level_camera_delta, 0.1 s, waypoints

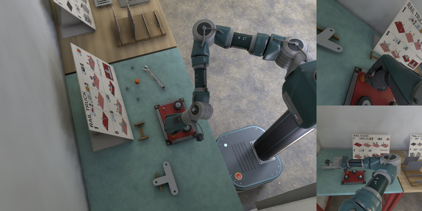R 62 1194 416, -1 100 -1, -100 -1 -9, 0, tips 14 39 124, 17 51 125, 6 44 70, -10 41 62, -21 40 56. Base. Camera 1245, 0 91 42, 100 0 0

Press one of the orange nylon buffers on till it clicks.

R501506500501500499501t501509497i501492497m500500500r500500500l500500500 B500500500
